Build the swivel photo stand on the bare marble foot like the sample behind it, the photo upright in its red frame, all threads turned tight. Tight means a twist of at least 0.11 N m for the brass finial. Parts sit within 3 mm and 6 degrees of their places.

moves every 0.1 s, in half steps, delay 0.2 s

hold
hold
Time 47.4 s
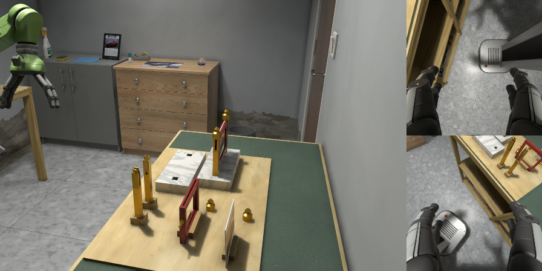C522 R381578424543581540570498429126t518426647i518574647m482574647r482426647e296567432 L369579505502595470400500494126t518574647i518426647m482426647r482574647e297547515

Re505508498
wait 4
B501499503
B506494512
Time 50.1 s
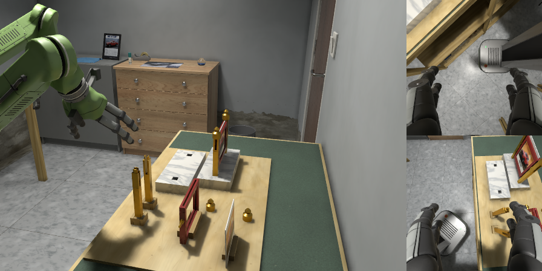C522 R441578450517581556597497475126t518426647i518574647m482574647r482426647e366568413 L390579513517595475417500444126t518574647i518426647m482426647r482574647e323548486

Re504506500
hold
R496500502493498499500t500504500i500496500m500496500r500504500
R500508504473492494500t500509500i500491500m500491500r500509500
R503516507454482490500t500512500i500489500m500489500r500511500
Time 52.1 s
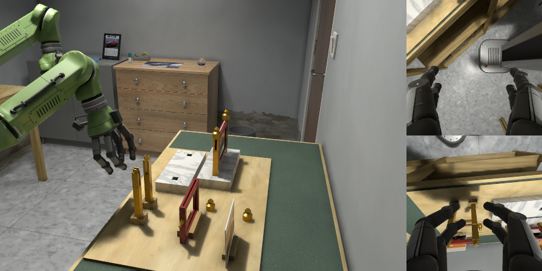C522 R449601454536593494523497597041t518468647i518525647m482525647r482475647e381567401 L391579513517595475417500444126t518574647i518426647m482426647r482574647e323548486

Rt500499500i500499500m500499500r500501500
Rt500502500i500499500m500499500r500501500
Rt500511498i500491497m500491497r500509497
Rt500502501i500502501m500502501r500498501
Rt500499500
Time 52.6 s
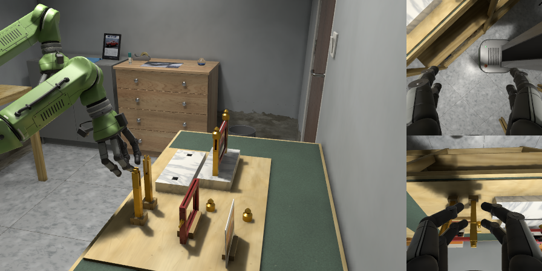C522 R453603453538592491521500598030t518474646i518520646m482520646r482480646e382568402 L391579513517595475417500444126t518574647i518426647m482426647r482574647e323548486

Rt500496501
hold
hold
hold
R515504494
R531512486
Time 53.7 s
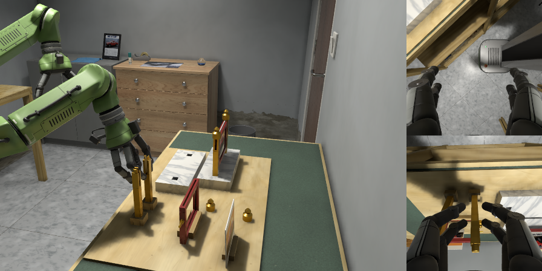C522 R462608450538592492521500598029t518477646i518522647m482522647r482478647e383569405 L391579513517595475417500444126t518574647i518426647m482426647r482574647e323548486

R523514492t500508498i500487496m500487496r500513496
R511506495t500501500i500497499m500497499r500503499
R504500498i500503501m500503501r500497501
hold
Rt500501500i500500501m500500501r500500501
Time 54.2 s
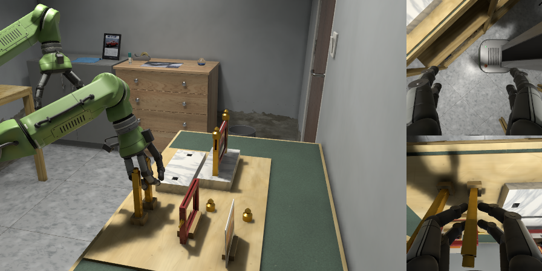C522 R470612448538592492521500598017t518482646i518515645m482514645r482486645e385571409 L391579513517595475417500444126t518574647i518426647m482426647r482574647e323548486

Rt500504500i500496500m500496500r500504500
hold
Rt500504500i500495500m500496500r500504500
Rt500504500i500496500m500496500r500504500
Rt500504500i500501500m500496500r500504500
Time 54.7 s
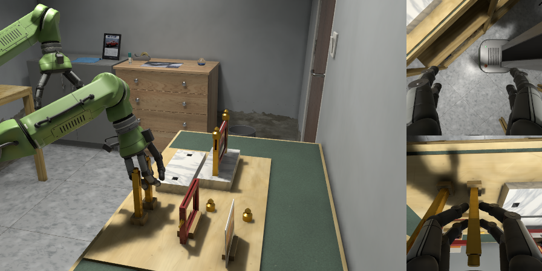C522 R470612448538592492521500598016t518484646i518516646m482515646r482485646e385571409 L391579513517595475417500444126t518574647i518426647m482426647r482574647e323548486

Rt500501500i500498499m500499500r500501500
Rt500508496i500484493m500488494r500512494
Rt500516492i500471486m500476487r500524487
Rt500523488i500465480m500470482r500530482
Rm500475485r500525485
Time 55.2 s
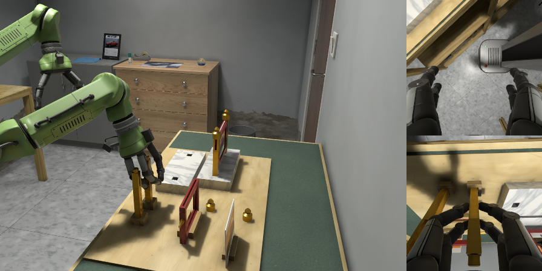C522 R470612448538592492521500598012t518486646i518514646m482510645r482490645e385571409 L391579513517595475417500444126t518574647i518426647m482426647r482574647e323548486

Rt500524488m500475485r500525485
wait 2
R498476501
R498452501
R499438503
R501440508e516484512
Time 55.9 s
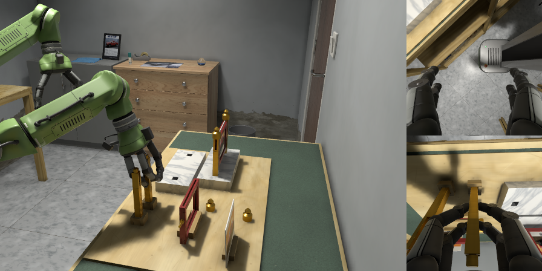C522 R470609448538592492521500598009t518487646i518512646m482505643r482495643e385571409 L391579513517595475417500444126t518574647i518426647m482426647r482574647e323548486

R511452530
R520466557
R533478586
R544480610
R547484621
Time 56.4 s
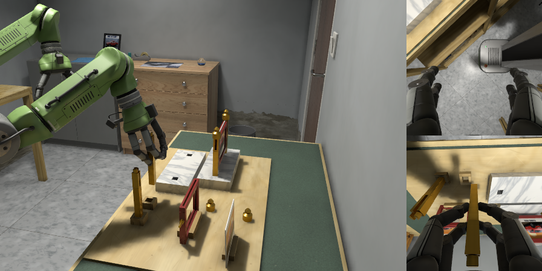C522 R473597457538592491521500598009t518487646i518512646m482505643r482495643e392568414 L391579513517596476417500444126t518574647i518426647m482426647r482574647e323548486

R546488624
R543492619
R540492611502500499500
R534496598
R531498587
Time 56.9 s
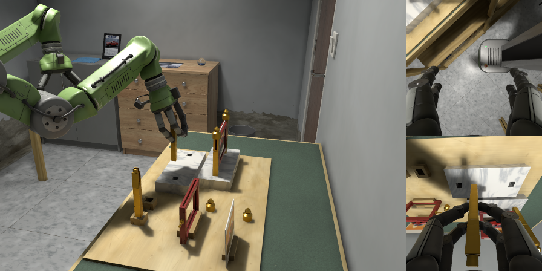C522 R485595488538592490522501598009t518487646i518512646m482505643r482495643e412563437 L391579513517596475417500444126t518574647i518426647m482426647r482574647e323548486

R528502573
R523504562
R517510545
R512514532
R505522517
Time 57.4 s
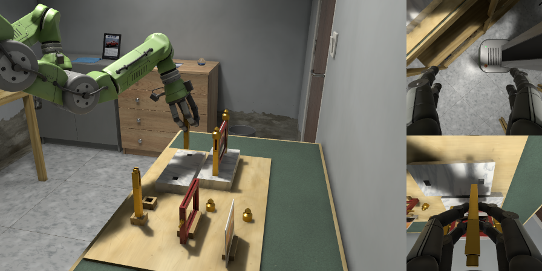C522 R492595508538592490522501597009t518487646i518512646m482505643r482495643e422554454 L391579513517595475417500444126t518574647i518426647m482426647r482574647e323548486

R501526506
R499518498
hold
hold
hold
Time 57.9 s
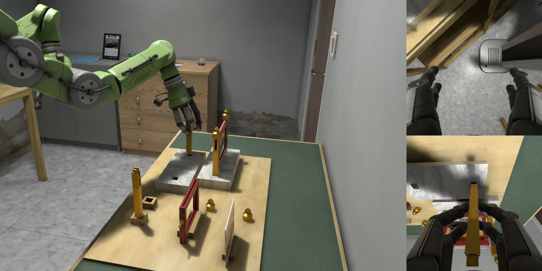C522 R494601513538592491522500598009t518487646i518512646m482505643r482495643e424553457 L391579513517595475417500444126t518574647i518426647m482426647r482574647e323547486

hold
hold
hold
R497496497
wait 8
R499498498
R500502500497500499500
R498506501t500524487i500467482
R496508502497500499500
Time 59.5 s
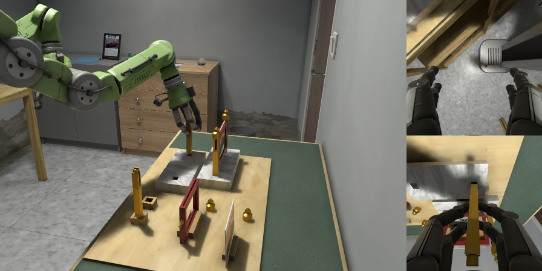C522 R494601513538592491522500598009t518487646i518512646m482505643r482495643e424554457 L391579513517595475417500444126t518574647i518426647m482426647r482574647e323547486

R497508499
R499508498
R499508498
R498506496500498500500
R497508497
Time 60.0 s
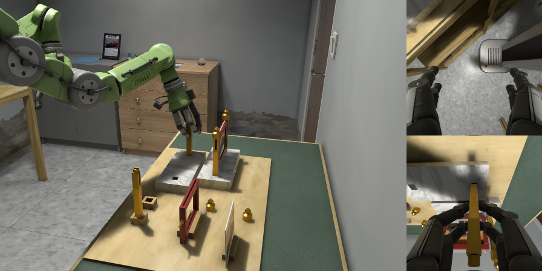C522 R494604513539591489522502598009t519487646i518513646m482505643r482495643e424553458 L391579513517595475417500444126t518574647i518426647m482426647r482574647e323547486

R497508499500500500500
R497508499
R499506498
R499506498
R499506498
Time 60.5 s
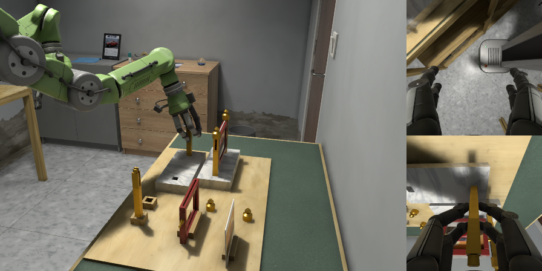C522 R494607513539591489521502598009t519487646i518513646m482505643r482495643e424554458 L391579513517595475417500444126t518574647i518426647m482426647r482574647e323547486

R498506496
R498508496
R497506499
R497502499
hold
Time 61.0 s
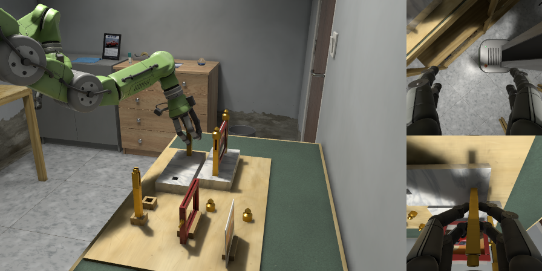C522 R494609513539591489521502598009t519487646i518513646m482505643r482495643e424555457 L391579513517595475417500444126t518574647i518426647m482426647r482574647e323547486

hold
hold
R499498498
hold
hold
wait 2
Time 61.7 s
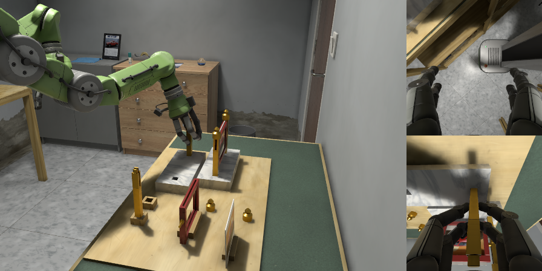C522 R494609513539591489521502598009t518487646i518513646m482505643r482495643e424554457 L391579513517595475417500444126t518574647i518426647m482426647r482574647e323548486

R499496498
Rm500476485r500524485
Rm500477485r500523485
R499498498t500518491i500474487m500483489r500517489
Rt500506498i500491497m500495497r500504497
Rt500499500i500501500m500503500r500497500
Rt500499500i500501500m500504501r500496501
Rt500499499i500501499m500505500r500496500
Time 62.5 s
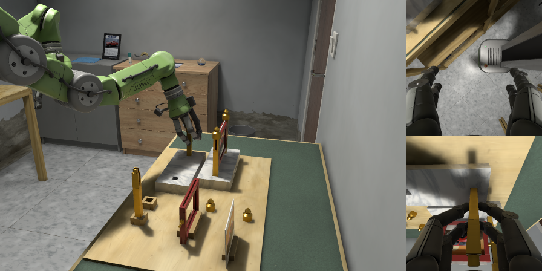C522 R494609513539591489521502598011t519486646i518513647m482506643r482494643e424554457 L391579513517595475417500444126t518574647i518426647m482426647r482574647e323547486

Rt500498499i500502499m500504500r500496500
Rt500496500i500505500m500507501r500493501
Rt500495500i500505500m500508502r500492502
Rt500497501m500508503r500492503
Rm500506502
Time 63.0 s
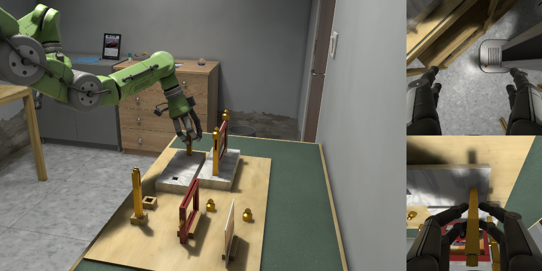C522 R494609513539591489521502598020t519482646i518517646m482513644r482487644e424554457 L391579513517595475417500444126t518574647i518426647m482426647r482574647e323547486

hold
Rm500502501r500498501
hold
R496498500t500497500i500503500m500503500r500496500
R479490503m500503500
R459482507
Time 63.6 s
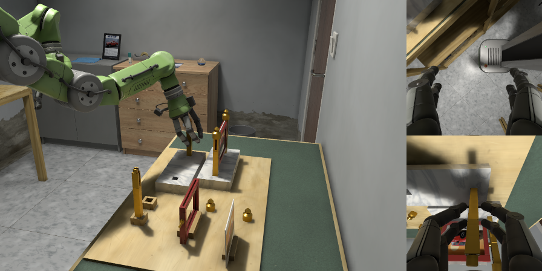C522 R494609513539591489521502598024t519480647i518520646m482521647r482480647e424554457 L391579513517595475417500444126t518574647i518426647m482426647r482574647e323547486

R444470511
R435462511503500501500t500501500m500499500r500501500
R436458489511498504500t500501500m500499500r500501500
R442458462520496506500
R445466428532494508500
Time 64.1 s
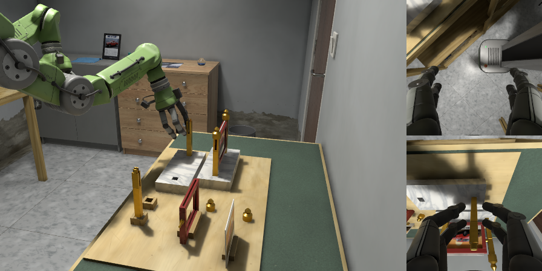C522 R482603515539592491521500598030t519477647i518523646m482523646r482477646e418556456 L391579513517595475417500444126t518574647i518426647m482426647r482574647e323547486

R446474401537494510500
R446480386537494510500
R447486384532496508500
R449492385521496504500
R449496385511498500500
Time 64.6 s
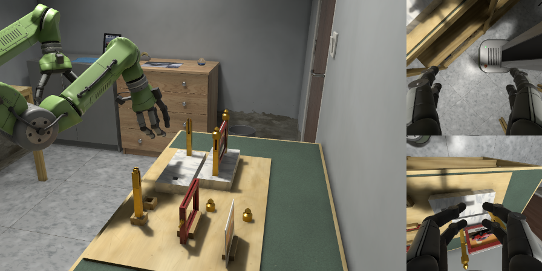C522 R467595495532592521516473595029t519478647i518523646m482522646r482478646e405568430 L391579513517595475417500444126t518574647i518426647m482426647r482574647e323547486

R450500386497502497500
R453502387485504496500
R457506386475506493500
R459510387469508494500
R464516389465508496500
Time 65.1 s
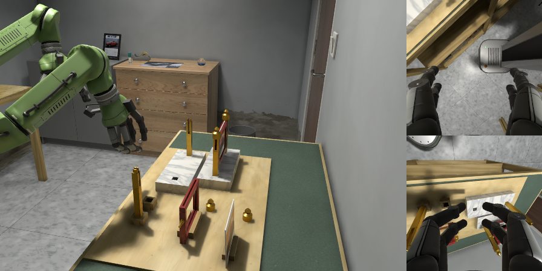C522 R456594468533591524516469594029t519478647i518523646m482522646r482478646e383569406 L391579513517595475417500444126t518574647i518426647m482426647r482574647e323547486

R471522395463508496500
R488532413471506498500
R504536435480504500500
R519534459487504501500
R526526480
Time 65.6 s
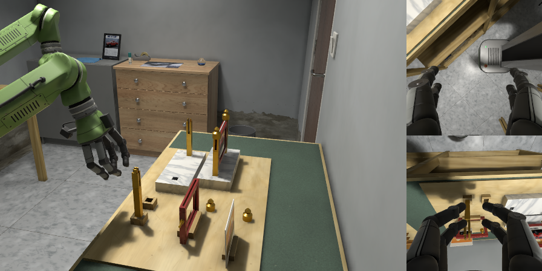C522 R448600438537593496521496598029t519478647i518523646m482522646r482478646e369564394 L391579513517595475417500444126t518574647i518426647m482426647r482574647e323547486

R519514494
R505504498
hold
hold
R518510496501500502500
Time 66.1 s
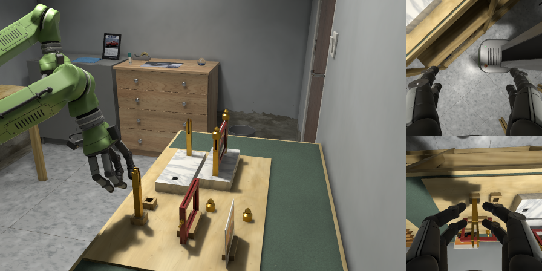C522 R452604434537593492522500598029t519478647i518523646m482522646r482478646e368565397 L391579513517595475417500444126t518574647i518426647m482426647r482574647e323548486

R540522491501498506500
R554530489
R556530489501500502500t500502500i500498500m500498500r500502500
R548526490t500503499i500497499m500496499r500503499
R532516493t500509498i500488497m500488497r500511497
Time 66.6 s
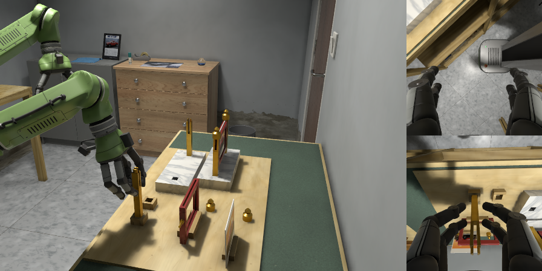C522 R460609433534594492521500598029t519478647i518523646m482522646r482478646e371568403 L391579513517595475417500444126t518574647i518426647m482426647r482574647e323548486

R515508494t500501500i500499500m500499500r500501500
Rt500505498i500493498m500493498r500507498
Rt500496501i500504502m500505502r500496502
R498498501t500500501i500501501m500501501r500499501
Rt500501502i500504502m500499502r500501502
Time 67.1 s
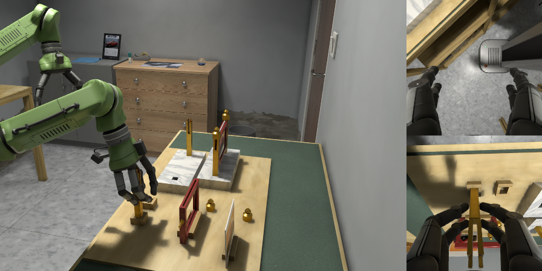C522 R467612431534594493521500598016t519484645i518516645m482515645r482485645e376570407 L391579513517595475417500444126t518574647i518426647m482426647r482574647e323548486

hold
Rt500505500m500496500r500504500
Rt500506500m500495500r500505500
Rt500501500m500495500r500505500
Rt500506498i500490497m500491497r500508497
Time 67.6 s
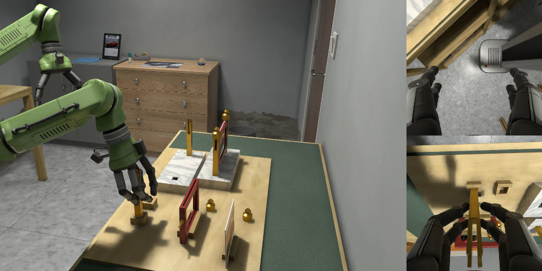C522 R467612431534594492522500598017t519486647i518520647m482514647r482486647e376570407 L391579513517595475417500444126t518574647i518426647m482426647r482574647e323548486

Rt500514493i500477491m500480490r500519490
Rt500521489i500469485m500473484r500527484
Ri500471486r500523487
Ri500472487m500479488r500522488
Ri500473487
Rr500521488
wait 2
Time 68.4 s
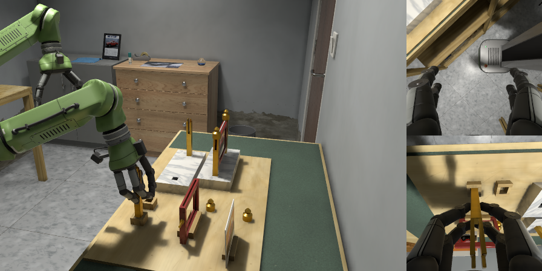C522 R467612431534594492521500598010t519490646i518515646m482505644r482495644e375570407 L391579513517595475417500444126t518574647i518426647m482426647r482574647e323548486

hold
Rt500519491i500474488m500480489r500520489
hold
R501500502
hold
R498500501t500517491i500475488m500481489r500519490
Rm500481490
R500496500t500516492i500476489m500482490r500518491
R500478500
R500456500
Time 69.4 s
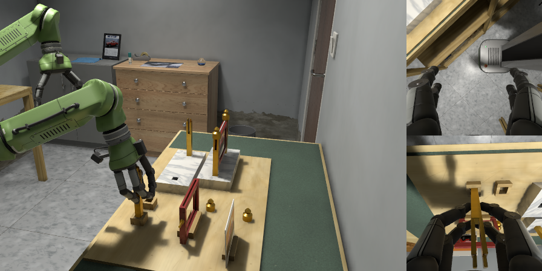C522 R467612431534594492521500598010t519490646i518516646m482505644r482494644e376570407 L391579513517595475417500444126t518574647i518426647m482426647r482574647e323548486

R498442501
R501438506500494500500
R509448526498478505500
R518462547498460510500i500477489m500483491r500517491
R525476563497442512500
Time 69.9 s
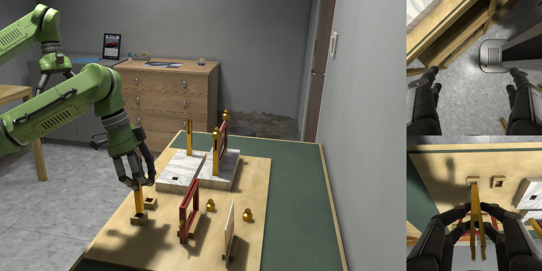C522 R467602432535594493520500598010t519490646i518516646m482505644r482494644e378568408 L391579513517595475417500444126t518574647i518426647m482426647r482574647e323547486

R529482570499430512500
R529486572500424509500
R526490569503422507500
R524492566504420505500
R525494563505422502500
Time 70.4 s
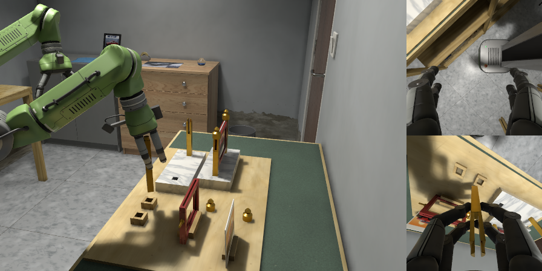C522 R473596448526596507468502595010t519490646i518516646m482505644r482494644e393566414 L391579513517595475417500444126t518574647i518426647m482426647r482574647e323548486

R526496565507424497500
R525498568511426495500
R523502562510436493500
R519504553508448494500
R513510540506464493500
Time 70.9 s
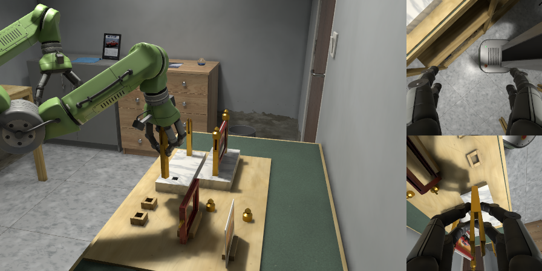C522 R480595467513596526414498551010t519490646i518516646m482505644r482494644e407564421 L391579513517595475417500444126t518574647i518426647m482426647r482574647e323548486

R510516528507476495500
R505522515505486496500
R501524506
R498518501500498500500
hold
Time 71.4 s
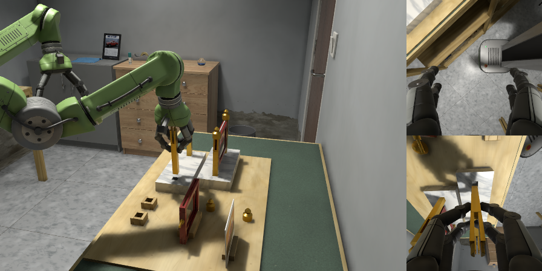C522 R484599477507594534403500522010t519490646i518516646m482505644r482494644e413563424 L391579513517595475417500444126t518574647i518426647m482426647r482574647e323548486

hold
hold
hold
hold
hold
hold
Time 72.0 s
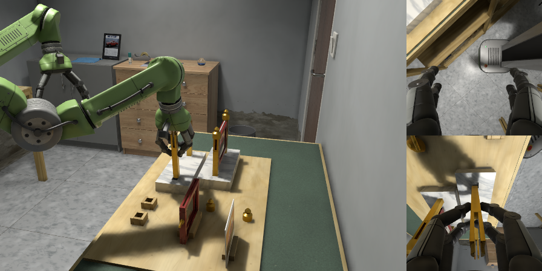C522 R484602478507594534402500521010t519490646i518516646m482505644r482494644e412564424 L391579513517595475417500444126t518574647i518426647m482426647r482574647e323548486

hold
R497496499496500500500
R496498502486500504500
R495500504483502505500
R497504503
R497508499496500502500
R497508497
R497506499
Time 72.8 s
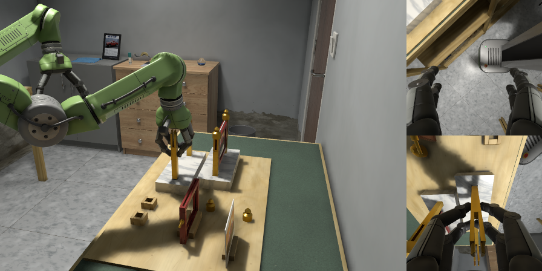C522 R483603478505596526402499522010t519490646i518516646m482505644r482494644e415563426 L391579513517595475417500444126t518574647i518426647m482426647r482574647e323548486

R497506499
R499508498
R499508498
R498508501
R498508501
